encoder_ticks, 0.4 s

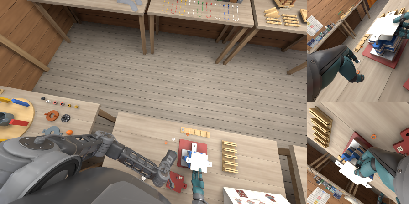R joints 7 60 -109 92 102 69 138, 180 -340 145, 96 26 6, 9 -9 -99, 0, tips 15 40 124, 22 55 125, 4 53 125, -12 51 121. L joints 8 7 -94 89 -30 -77 86, 167 -128 136, 1 0 -100, -97 25 -1, 29, tips 15 -17 124, 15 -77 125, 7 -44 74, -10 -40 66. Torso joints 739. Base. Camera 208 24 995, 30 15 -94, 44 -90 0
2132,2736,811,3095,3209,2829,3618,0,15,40,124,22,55,125,4,53,125,-12,51,121,2136,2125,979,3063,1703,1174,3022,29,15,-17,124,15,-77,125,7,-44,74,-10,-40,66,739,0,0,2048

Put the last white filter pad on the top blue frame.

2131,2729,813,3085,3210,2827,3622,0,15,56,118,20,46,122,4,54,125,-11,50,120,2137,2126,979,3065,1704,1173,3021,29,15,-17,124,15,-77,125,7,-44,74,-10,-40,65,738,0,0,2048
